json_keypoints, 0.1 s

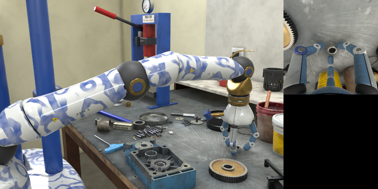R 180 659 21, -5 11 -99, -43 89 12, 42, tips 0 -29 147, 25 14 146, -25 14 146. Camera 691 -1 393, -83 51 -25, 52 85 -1
{"arm": {"points": [185.7, 645.6, 139.9, 193.0, 631.0, 17.0, 166.1, 686.6, 24.5], "thumb": [0.0, -29.1, 146.8], "index": [25.4, 14.2, 146.5], "middle": [-25.4, 14.3, 146.5]}}

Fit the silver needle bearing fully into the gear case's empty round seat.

{"arm": {"points": [185.7, 645.6, 139.9, 190.6, 635.9, 17.7, 168.5, 681.6, 23.9], "thumb": [0.0, -15.1, 146.8], "index": [18.4, 10.3, 146.4], "middle": [-18.4, 10.3, 146.5]}}
